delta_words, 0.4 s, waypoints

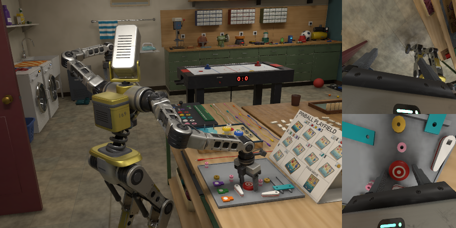R 323 722 1135, 15 98 10, 56 0 -83, 68. L -414 389 1955, 0 100 0, 76 0 -66, 110. Base. Camera 748, -1 32 95, 100 3 0

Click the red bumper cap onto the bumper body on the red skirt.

R right 0 tipaway 0 close 24 L right 0 B500500500
